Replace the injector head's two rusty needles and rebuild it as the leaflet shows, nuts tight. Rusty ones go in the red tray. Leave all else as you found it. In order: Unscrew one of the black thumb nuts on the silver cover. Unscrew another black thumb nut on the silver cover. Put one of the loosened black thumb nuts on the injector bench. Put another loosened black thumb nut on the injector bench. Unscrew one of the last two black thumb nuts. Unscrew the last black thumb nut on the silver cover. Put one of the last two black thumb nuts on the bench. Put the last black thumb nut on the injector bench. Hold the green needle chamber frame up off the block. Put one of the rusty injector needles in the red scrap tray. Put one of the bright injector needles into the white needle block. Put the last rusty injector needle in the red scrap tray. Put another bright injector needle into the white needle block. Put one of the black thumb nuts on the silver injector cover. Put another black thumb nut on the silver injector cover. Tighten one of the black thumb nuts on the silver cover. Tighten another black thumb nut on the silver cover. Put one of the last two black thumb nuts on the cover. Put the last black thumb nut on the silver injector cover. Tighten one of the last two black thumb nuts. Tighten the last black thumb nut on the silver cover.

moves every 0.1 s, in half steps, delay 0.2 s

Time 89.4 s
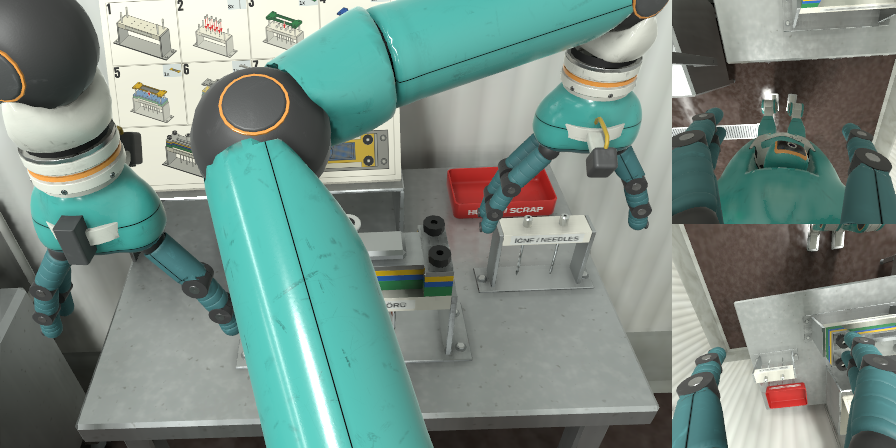C542 R551597366500600501400500509126t500425646i512574647m488574647e484551336 L455589329500600500599500489126t500575645i512426647m488426647e381535339

hold
B500499501
B500496503
B500493505
B501489508
B501486511
B501482513
B501479515
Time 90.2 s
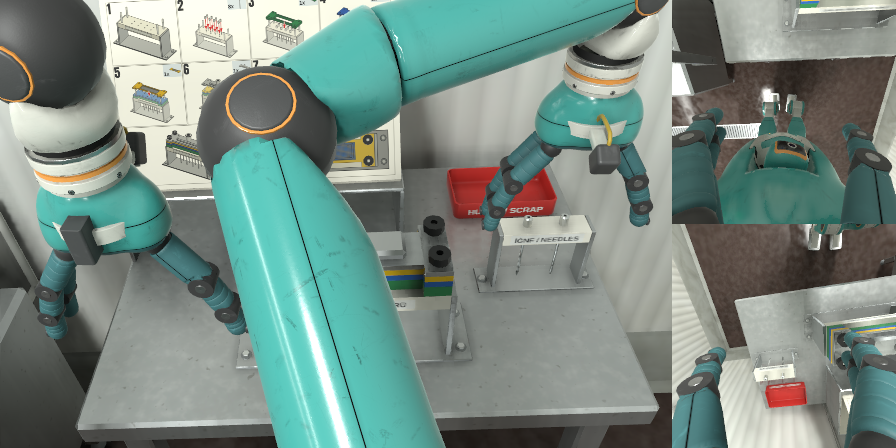C542 R553596368501600501400501507126t500425646i512574647m488574647e487551336 L457589329500600500600500491126t500575645i512426647m488426647e383535337

B502476517
B502474520
B502471522
B502469523
B502467524
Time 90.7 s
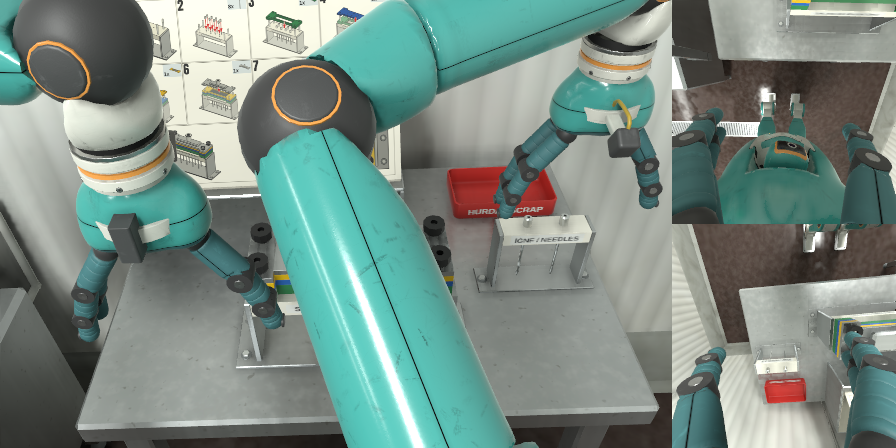C542 R558597374500600501400500501126t500425646i512574647m488574647e495551339 L465589329500600500600500498126t500575645i512426647m488426647e391535332

B502466526
B503464527
B503463527
B503462528
B503462528
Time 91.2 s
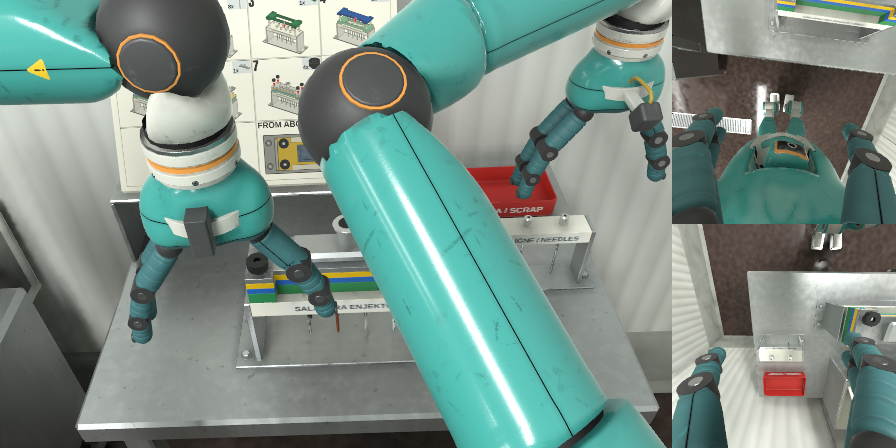C542 R564596384500600501400501491126t500425646i512574647m488574647e505551343 L477589331500600500600500508126t500575645i512426647m488426647e403535326

B503462529
B503462528
B503463528
B502464527
B502465526
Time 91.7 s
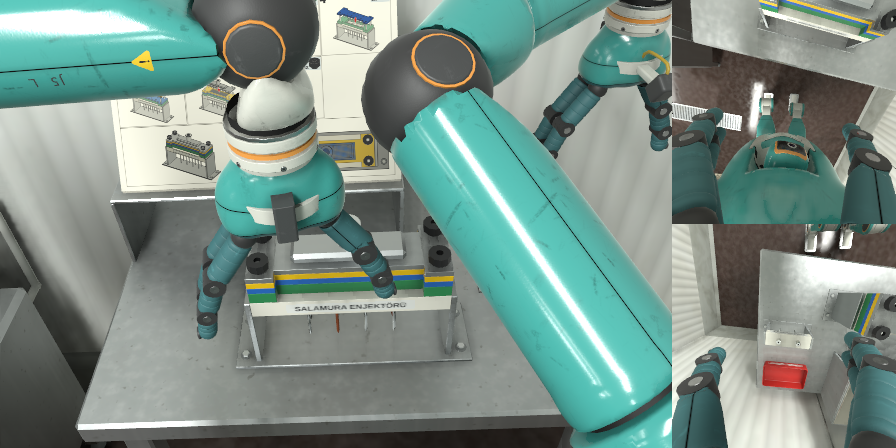C542 R571597396500600501402501480126t500425646i512574647m488574647e516551349 L489589333500600500598500519126t500575645i512426647m488426647e417535321

B502467524
B502469523
B502471522
B502474520
B502477517
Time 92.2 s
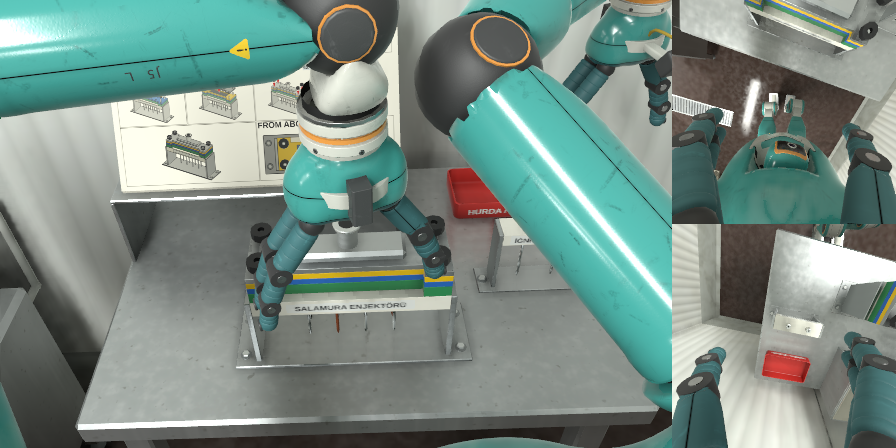C542 R575597407500600501404500471126t500425646i512574647m488574647e525551354 L500589337500600500596500528126t500575645i512426647m488426647e429535318

B501479515
B501482513
B501486511
B501489508
B500492506
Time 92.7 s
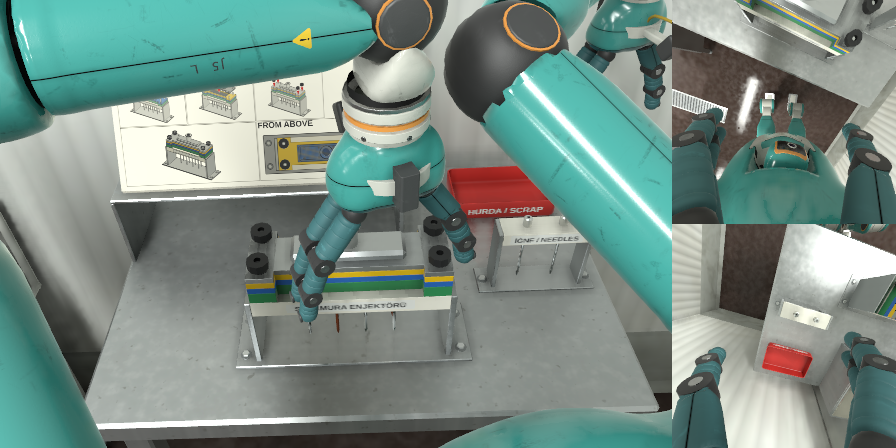C542 R578597414500600501406500465126t500425646i512574647m488574647e531551358 L507589339500600500594500534126t500575645i512426647m488426647e436535316

hold
hold
hold
hold
hold
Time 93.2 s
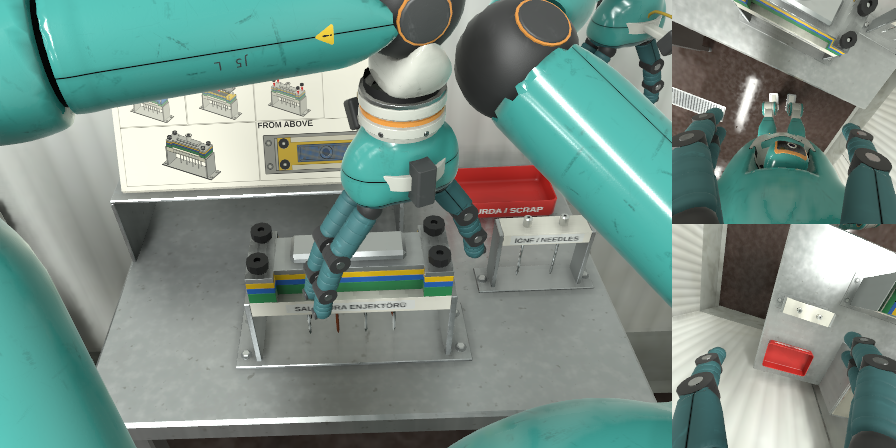C542 R578597416500600501407500464126t500425646i512574647m488574647e531551359 L508589340500600500594500535126t500575645i512426647m488426647e437535316

hold
hold
hold
R512500489497506495500t500504500i500496500m500496500 L492504509500512500500t500496500i500504500m500504500
R528500476493516486500t500512500i500488500m500488500 L484510518500526500500t500488500i500512500m500512500
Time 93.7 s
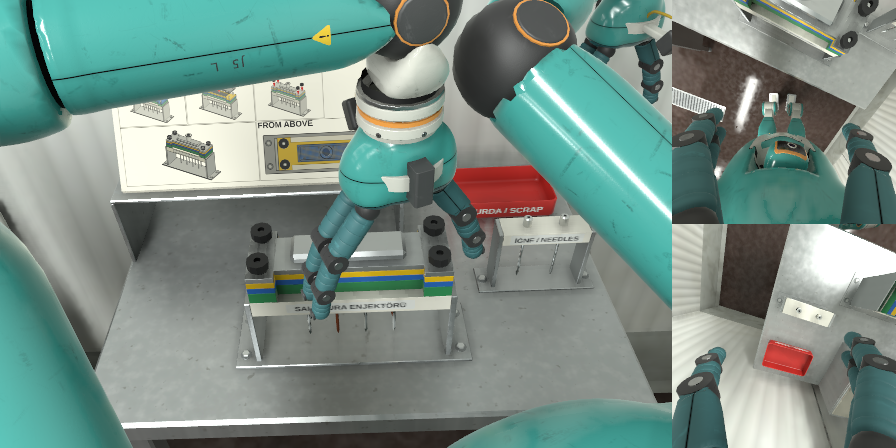C542 R578597416500600501407500464126t500425646i512574647m488574647e531551359 L508589340500600500594500535126t500575645i512426647m488426647e437535316

R550496456490530475500 L475514529500540500500t500488500i500512500m500512500
R567490436486542464500t500510499i500490499m500490499 L470516538500552500500t500490500i500511500m500511500
R575480422485550459500t500507499i500490499m500490499 L468518541500556500500t500493500i500511500m500511500
R573470415488556456500t500506500i500489500m500489500e483534501 L467520542500556500500t500494500i500511500m500511500e481534513
R565460408489562454500t500506500i500488500m500488500e487532502 L466520540500556500500t500495500i500511500m500511500e482532511
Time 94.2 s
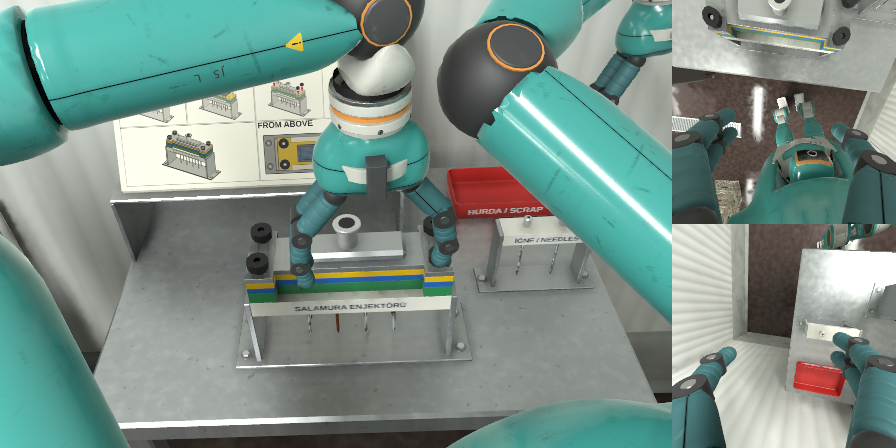C542 R593594401523596487403522493101t500440645i512558647m488558647e528558359 L502592348500600500600500496101t500560646i512442647m488442647e433543320

R556452406491564453500t500506500i500487500m500487500e491538508 L466520540500556500500t500494500i500511500m500511500e482532511
R545444404496568449500t500507500i500488500m500488500e492542512 L465520541502556501500t500493500i500511500m500511500
R534440405500572448500t500508500i500488500m500488500e494546513 L468520541502556501500t500492500i500511500m500511500
R519434403503574444500t500509500i500488500m500488500e502546520 L468518541500556500500t500491500i500512500m500512500
R508428404505578441500t500509500i500488500m500488500e506542521 L468516541500556500500t500491500i500512500m500512500
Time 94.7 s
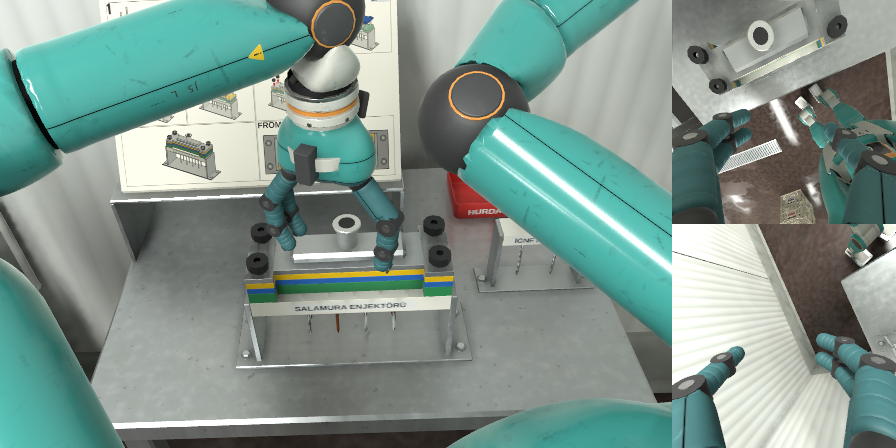C542 R607581375546579460434561545074t500449646i512540647m488540647e525568361 L492598360500600500584500445075t500551646i512459647m488459647e428552323

R493430410509578440500t500509500i500488500m500488500 L466520540500556500500t500491500i500512500m500512500
R479430414512578437500t500509500i500495500m500495500 L466518540503558500500t500491500i500511500m500511500
R464438425512576434500t500512500i500495500m500495500e519550530 L466522540500556500500t500489500i500506500m500506500
R451440434514576431500t500512500i500496500m500496500e525546532 L467520542500556500500t500488500i500504500m500504500
R439446445516574429500t500512500e531546534 L467520542502558501500t500488500
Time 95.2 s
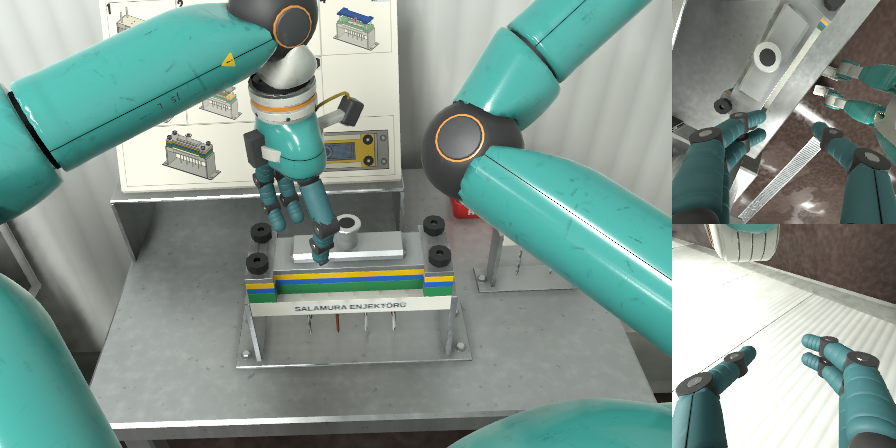C542 R603562350545558432519568571047t500463646i512527647m488527647e528580367 L483603371500600500544500410045t500537646i512475647m488475647e426561326

R431454454513572429500t500509498i500491498m500491498e537544534 L466518540502558501500t500490497i500509497m500509497
R425464465514572428500t500503500i500499500m500499500e541546535 L468516541500556500500t500496500i500501500m500501500
R417476477514570425500t500510497i500493498m500493498e547546535 L468520541500556500500t500498500i500499500m500499500
R414486490513570427500t500500501i500503501m500503501e551546536 L468522538500554500500t500500501
R412494499513570427500e560540535 L469514537503550500500
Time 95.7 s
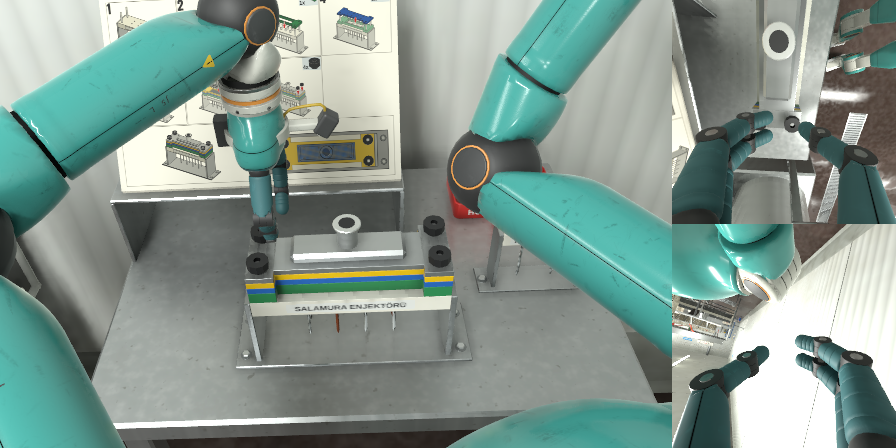C542 R583550338527545415591519538027t500476645i512520646m488520646e538592376 L474608383500600499492499400029t500525645i512478646m488478646e426567329

R417506508510564430500e586544544 L478514526502536501500
R420512516509562434500e628540554 L487506518502524501500
R424524527507564433500e660526552 L494506510500514500500
R424534537508568428500e662504538
R427546546508570428500e643488520
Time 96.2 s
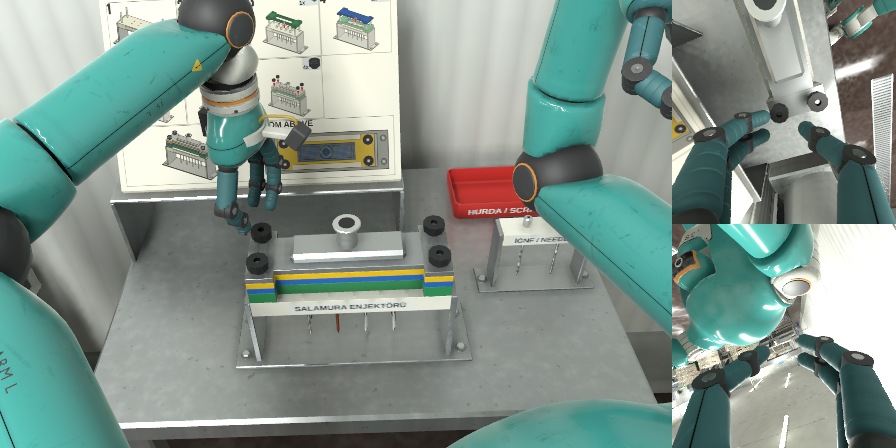C542 R560552341501544410586454479030t500475646i512523647m488523647e566601388 L469611390500600500462500408031t500525646i512477646m488477646e427570330

R433554554510572430500e625474507
R443560564510574430500e632452497
R453568570510576430500e638428483
R464576577513578432500e616422475
R474582580516576435500e575446477
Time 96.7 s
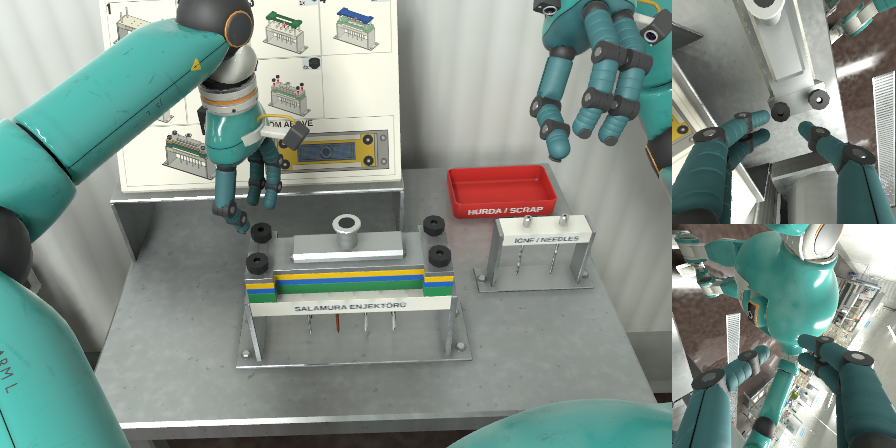C542 R542568357479559422510422438031t500475646i512523647m488523647e602591389 L469611390500600500461500408031t500525646i512477646m488477646e426570330

R476588577521576439500e548452481
R476590574526574441500e529456485
R469594558537566445500e501454493
R456596539547554448500e474444499
R449586514553534459500e456446505
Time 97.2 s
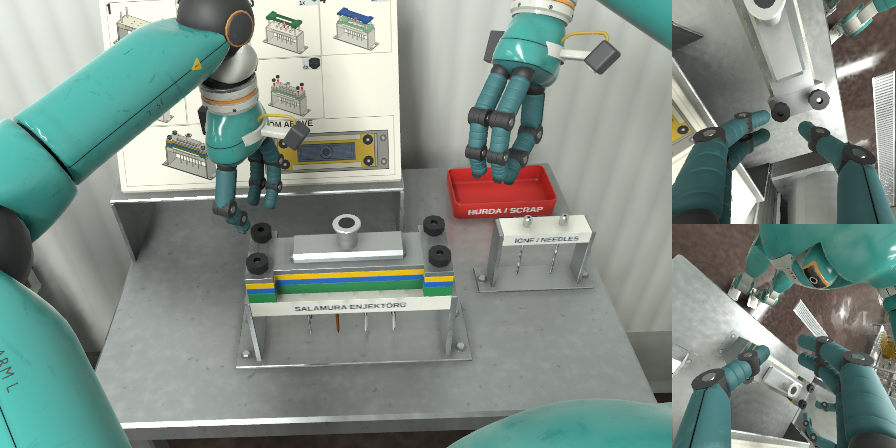C542 R535594377478587455429454446031t500475646i512523647m488523647e612578384 L469611390500600500461500408031t500525646i512477646m488477646e427570330

R448570493556516469500e439452503
R460546485544504479500e445460503
R475528484529498488500e457472501
R488514490515496495500e476488501
R497504497507498498500
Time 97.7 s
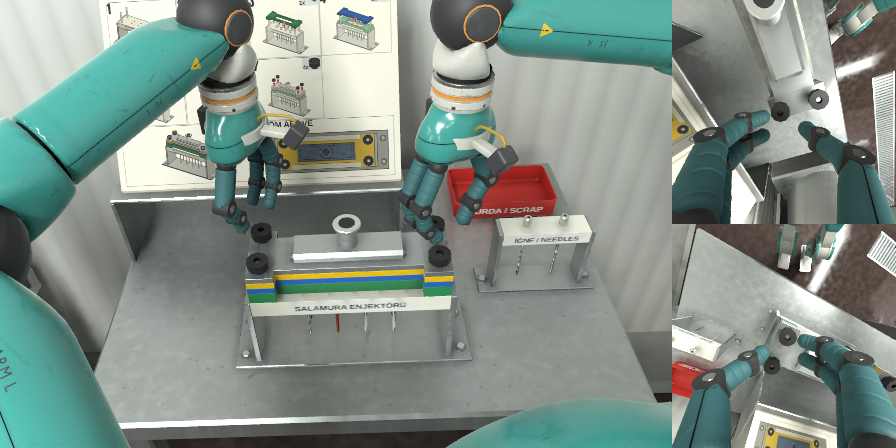C542 R524611378499600497414498448031t500475646i512523647m488523647e598566386 L469611390500600500461500408031t500525646i512477646m488477646e427570330

hold
hold
hold
hold
R500508500 L502508501
R501518498 L503518500
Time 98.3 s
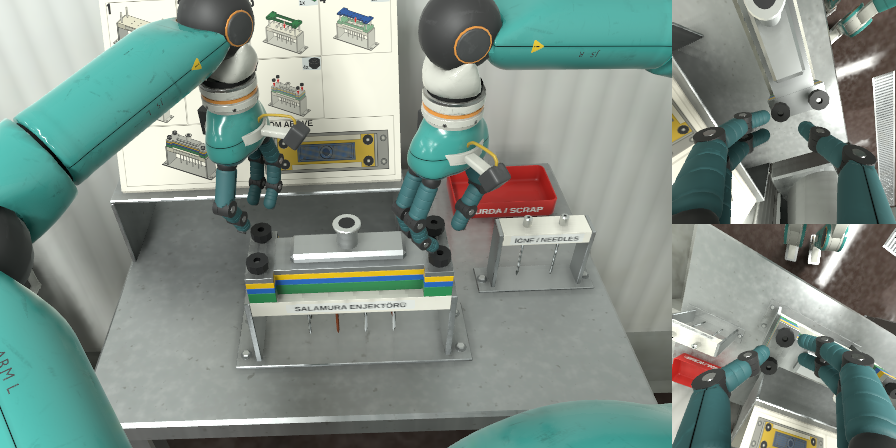C542 R524611377500600500415500448031t500475646i512523647m488523647e597566386 L469611390500600500461500408031t500525646i512477646m488477646e426570330

R500532497 L504532501
R500538497t500504500i500496500m500496500 L506538502t500495500i500504500m500504500
R501532498t500505500i500495500m500495500 L504532501i500505500m500505500
R501522498t500505500i500495500m500495500 L503522500t500495500
R501512498t500505500i500495500m500495500 L502510501t500495500i500505500m500505500
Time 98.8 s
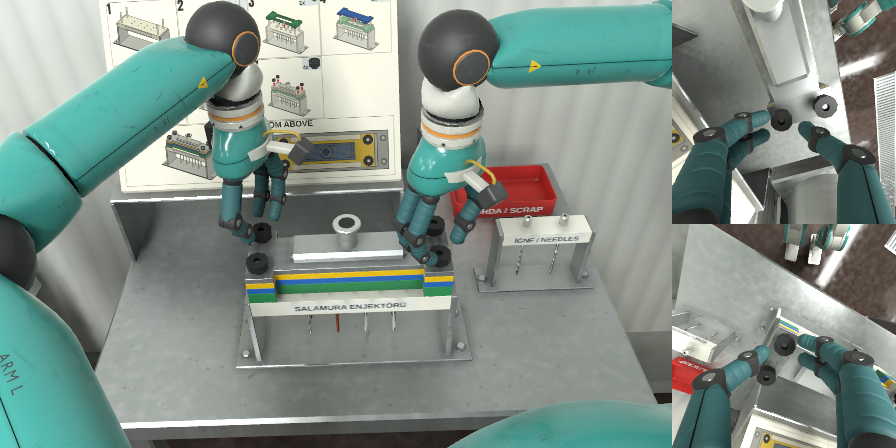C542 R524618377500600500415500448027t500477646i512521647m488521647e598570387 L470618390500600500461500408027t500522646i512478646m488478646e426574331

R501504498499498502500t500505500i500495500m500495500 L502502501500498500500t500495500i500505500m500505500
Rt500500499i500495500m500500499 L500500500t500499500i500505500m500505500
R500500500500492500500i500495500 L500500500500494500500t500495498i500502499m500503499
R500500500500454500500t500509497i500495498m500493498 L500500500500454500500t500487495i500508497m500508497e501490498
R499500502500410500500t500517494i500490495m500487496 L500500500499408502500t500479491i500513494m500514494
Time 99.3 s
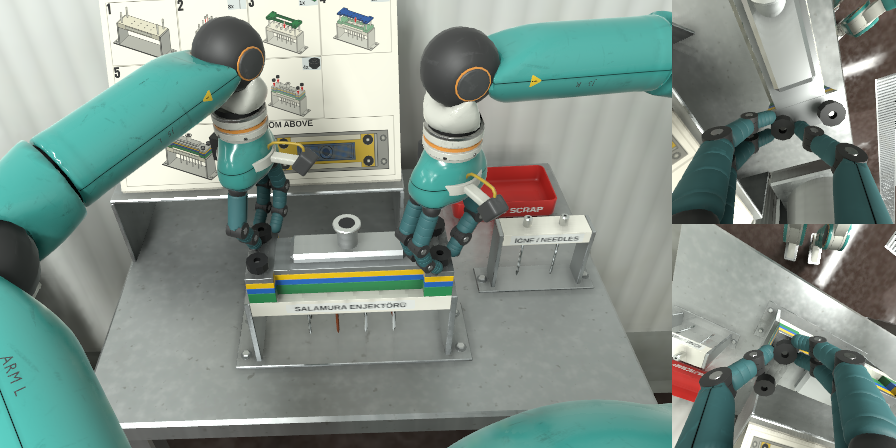C542 R524620377500600500416499446020t500481646i512516647m488518647e598570387 L470620390500600500463500407019t500519646i512483647m488483647e426575331

R499500502500388500500t500515495i500491496m500489497 L502500501500388500500t500478490i500515494m500516494
R499500502502386501500t500515494i500490496m500488496 L502500501500386500500t500478490i500516494m500516494
R497500500502384501500t500517494i500489496m500487496 L502498501500384500500m500516494
R498500499500384500500t500519492i500487495m500485495 L502498501502384501500
R497500497500384500500t500521491i500486494m500484494 L499498502502384501500e501484496
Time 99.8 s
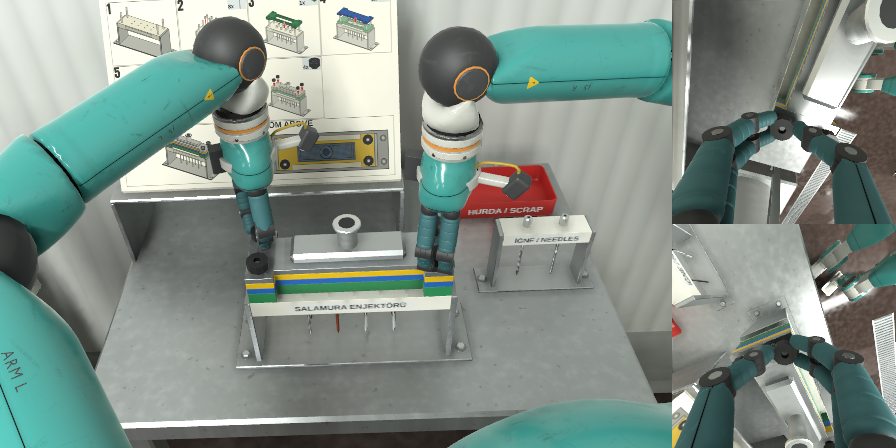C542 R524620377500600500488500401017t500482645i512514646m488517646e597575388 L471620390500600499549500413015t500516645i512484646m488484646e426573331

R497500497500386500500t500522490i500485494m500483494 L499498502500384500500
R497500497499384502500 L499500502500384500500
R498500496499384502500e496508502 L499500502500384500500
R498500496502384501500e501490498 L497498500500382500500e501484496
R500500494502386501500 L497498500502386501500
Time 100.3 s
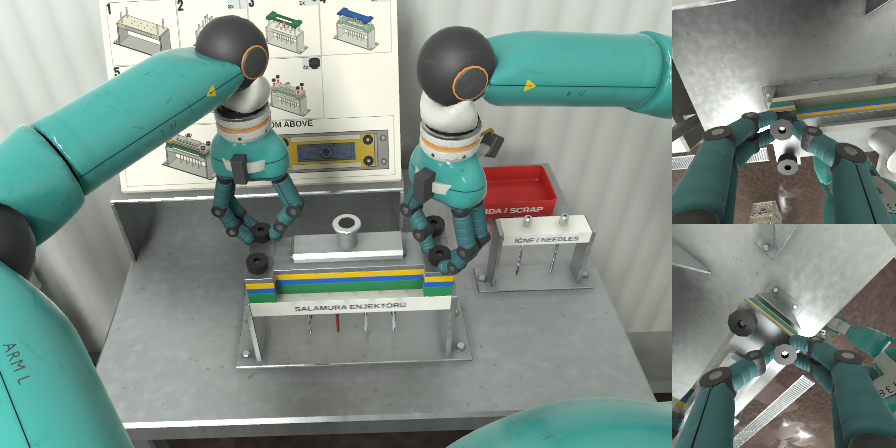C542 R524620377500600499583500445016t500482645i512514646m488517646e596579389 L471620390500600500600500504015t500516645i512484646m488484646e427570330

R500500494500384500500e499506502 L498498499502384501500
R501500496500384500500e497502500 L498498499500384500500
R502500494500384500500e504490498 L498500499500384500500
R502500494499384502500 L498498499500384500500
R504500495499384502500e500506500 L498498499500384500500
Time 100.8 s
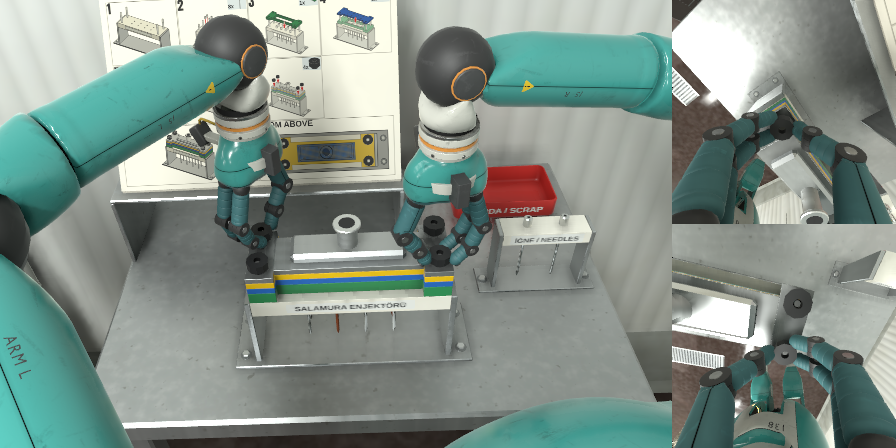C542 R523620377500600500588500548016t500482645i512514646m488517646e596578389 L471620391500600500542500591015t500516645i512484646m488484646e428566330

R504500495500384500500e506498500 L498498499500384500500
R504500495502384501500e503488497 L500498497500384500500
R504500498500384500500 L500498497500384500500
R504500498500384500500 L500498497500386500500
R504500498500384500500e504496498 L500498497500384500500e507480495
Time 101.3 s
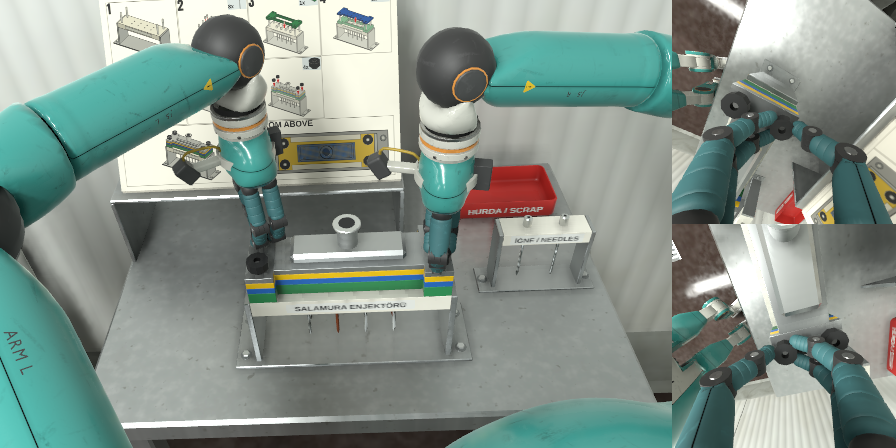C542 R523620376500600500497500600016t500483645i512514646m488517647e596578389 L470620391500600500438500578015t500516645i512484646m488484646e428562329

R504500501500384500500e507490498 L501498498500384500500
R504500501500386500500 L501498498500384500500
R503500503500386500500e499510502 L501498498500384500500
R502500501500392500500t500516493i500488495m500487495 L503498500500394500500t500484493i500512495m500512495
R502500501500432500500t500506498i500496499m500495499 L503498500500434500500t500494498i500504499m500504499
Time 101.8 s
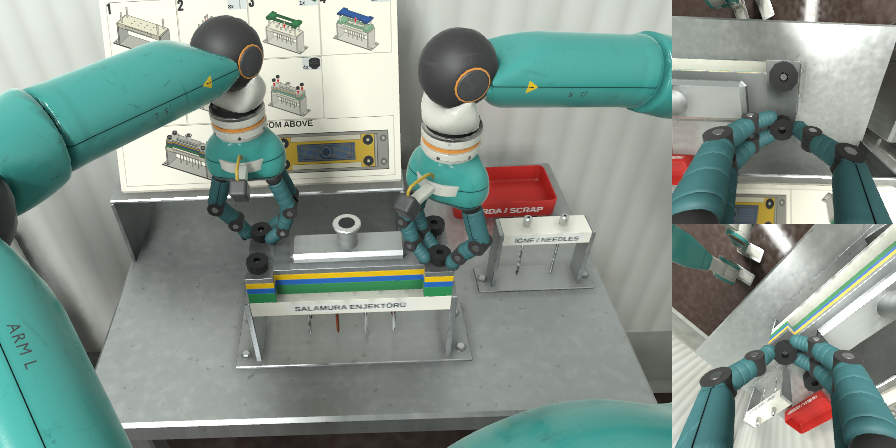C542 R524620376500600500410500543016t500483645i512514646m488517647e596579389 L470620390500600500402500480015t500516645i512484646m488484646e430557327

R502500501500476500500t500499500i500501500m500501500 L502498501500474500500t500501500i500499500m500499500
Rt500498500i500502500m500502500 Lt500502500i500498500m500498500
Rt500497500i500503500m500503500 Lt500502500i500497500m500497500
R502502501498500499500t500496500i500504500m500504500 L500500500t500503500i500496500m500496500
Rt500495500i500507500m500505500 Lt500505499i500493500m500494500
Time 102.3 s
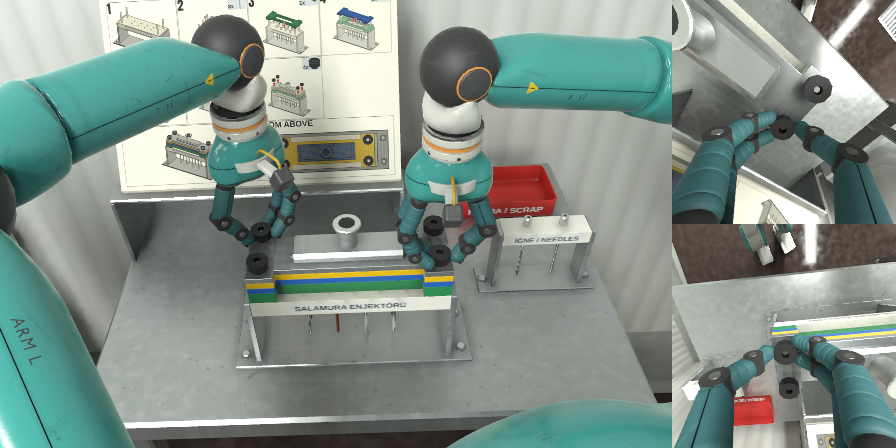C542 R524620376500600500400500503020t500481646i512517647m488519647e596580389 L470620390500600500419500442020t500519646i512483647m488482647e430556327

Ri500507500m500503500 Lt500505499i500495500m500496500
R498498499i500504500 Lt500503500i500497500
R498498499500508500500 L500500500500508500500m500499500
R498500499500548500500 L500500500500550500500
R500500500500592500500 L499500502500592500500
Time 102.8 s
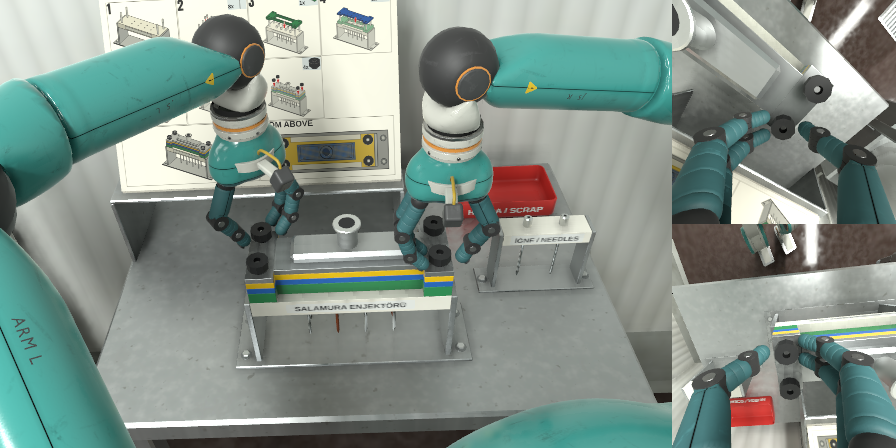C542 R524620377500600500400500503031t500475646i512524647m488524647e596580389 L470620390500600500418500443031t500525645i512476647m488477647e430556327

R500500500500612500500e505484497 L499500502500610500500
R500500500500616500500 L500502500500616500500
R498500499500616500500 L502500501500616500500e496512502
R498500499498616499500e504478495 L502500501500616500500
R500500500500616500500 L502500501500616500500
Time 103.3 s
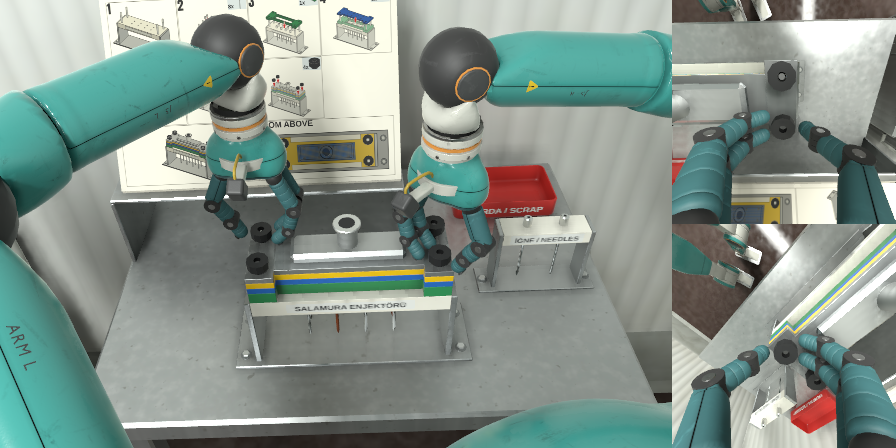C542 R524620376500600500441500581031t500475646i512524647m488524647e597577388 L470620390500600500404500529031t500525646i512476647m488477647e429561328

R500498500500616500500 L500502500500616500500
R497500500498616499500 L500502500500616500500
R499500502498616499500 L502500501500616500500
R500500500500616500500e500480494 L502500501502616501500
R500498500501616498500 L503500500500616500500
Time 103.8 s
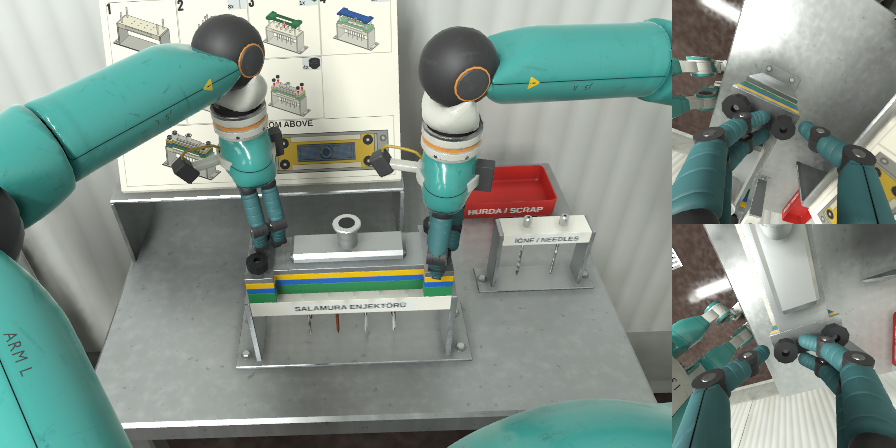C542 R523620376500600499545500589031t500475646i512524647m488524647e597572387 L470620391500600500482500598031t500525646i512476647m488477647e428565329

R499500502498616499500 L501500498500616500500e499506502
R499500502500616500500 L501500498500616500500
R500500500500616500500e502482494 L501500498500616500500
R500502500498616499500 L501502498500616500500
R500500503498618499500 L500500500500616500500
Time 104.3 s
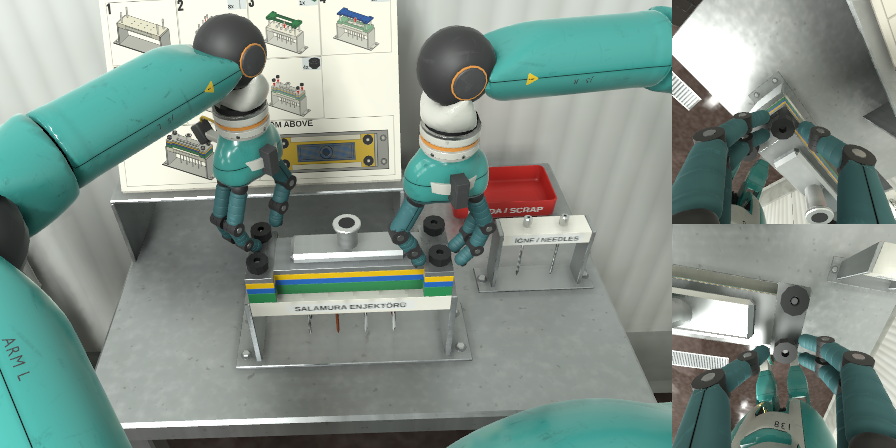C542 R523620377500600500600500501032t500475646i512524647m488524647e598567386 L471620390500600500580500561031t500525646i512476647m488477647e427568330

R500498503500616500500e502476491 L500500500500616500500
R502500501500616500500 L500500500500618500500
R501500498498616499500 L500500497500616500500
R500500500498616499500 L500500497500616500500
R502500501500614497500 L498500499500614500500e497502497
